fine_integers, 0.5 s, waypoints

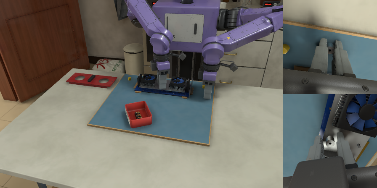R 468 -37 50, 0 0 -100, -89 -45 0, 27. L 473 164 27, 0 0 -100, 100 0 0, 14. Base. Camera 1385 177 610, -79 -27 -54, -29 95 -5
46817,-3723,5014,-26722,16492,10,2673,47335,16402,2695,22190,22192,-20,1380,0,0,0

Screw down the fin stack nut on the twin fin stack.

46739,-3911,7487,-26753,16461,12,2681,47212,15976,5012,21752,22627,-25,0,1,0,-4
